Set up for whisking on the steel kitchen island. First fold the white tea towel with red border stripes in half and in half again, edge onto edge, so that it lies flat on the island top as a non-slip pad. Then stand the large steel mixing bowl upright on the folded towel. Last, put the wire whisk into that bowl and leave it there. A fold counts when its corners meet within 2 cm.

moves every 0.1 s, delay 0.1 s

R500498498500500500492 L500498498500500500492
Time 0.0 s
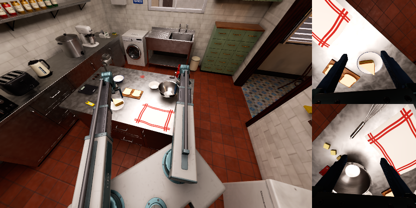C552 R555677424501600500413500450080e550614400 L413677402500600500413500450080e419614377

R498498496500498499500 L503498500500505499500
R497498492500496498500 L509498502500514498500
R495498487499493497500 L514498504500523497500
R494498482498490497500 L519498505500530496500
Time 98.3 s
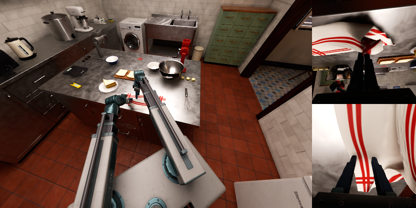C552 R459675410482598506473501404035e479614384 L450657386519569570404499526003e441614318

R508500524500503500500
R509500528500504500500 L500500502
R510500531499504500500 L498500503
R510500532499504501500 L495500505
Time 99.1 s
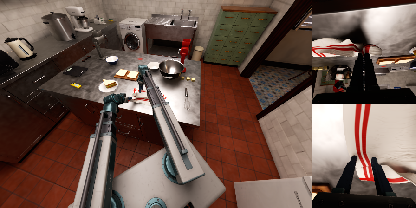C552 R466675431483598508462501407035e484614404 L447657389520569569404500527003e439614322

R507500522500503501500 L495500506
R506500517 L497500505
R504500514500501500500 L498499504
R502500509499501500500 L498499502
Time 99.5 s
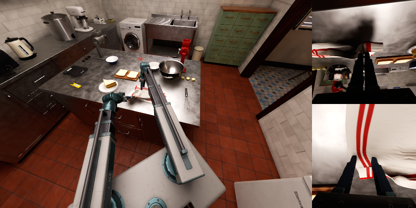C552 R468675438483598508459501409035e485614410 L445657391520569569404500527003e437614324

hold
hold
hold
hold
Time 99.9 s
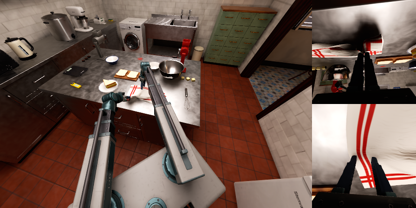C552 R468675439484598508459500409035e485614411 L445657391520569569404500527003e437614324

hold
L501500502
hold
hold
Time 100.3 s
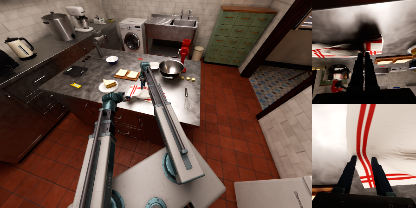C552 R468675439484598508459500409035e485614411 L445657392520569569404500527003e437614324

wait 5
R501499502 L500499501
R501496502 L500496501
R501493501 L500493500
R500493500 L500493499
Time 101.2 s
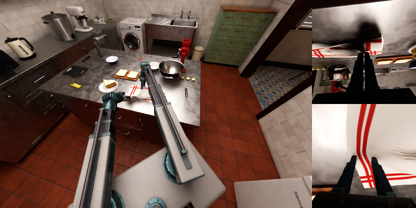C552 R469676439484598508458500409036e486613410 L445658392520570569404500527003e437613323

hold
hold
hold
hold
R510495491503499505478
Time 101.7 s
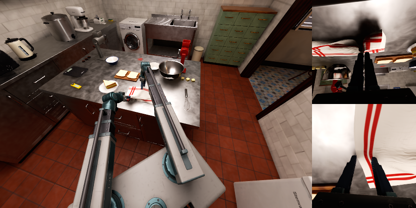C552 R469676439483598507459500409036e486614410 L445658391520570569404500527003e437614323

R519493482505497508500
R525495469503495505500
R524499460499493498500
R514502453497492492500
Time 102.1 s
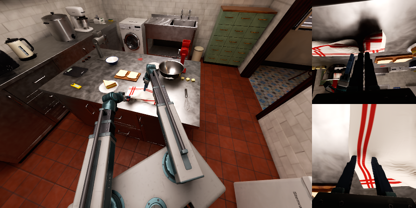C552 R478675427477597509465501406021e497614397 L445658391520570569404500527003e437614323

R504504453496492488500
R498503463496494488500
R497501476497497491500
R498500487
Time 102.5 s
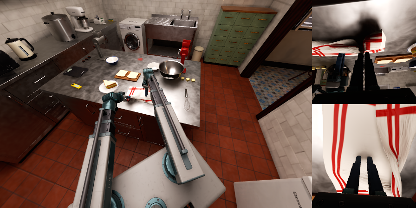C552 R478677412492600503473501404014e491614386 L445658392520570569404500527003e437614323

hold
hold
hold
hold
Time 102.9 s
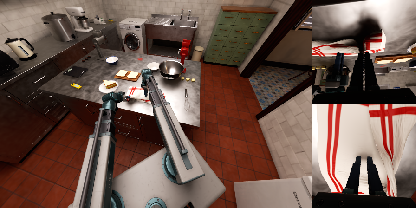C552 R478677411493600502473500404014e490614385 L445658392520570569404500527003e437614323

R501498499500500499500
R500498498
R498499491
R496499483
R496499475499500500500
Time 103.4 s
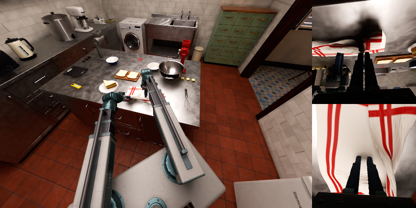C552 R478677409493600502473501404014e489614382 L445658391520570569404500527003e437614323

R497499470
R503499469500500500500
R511499470
R518499473
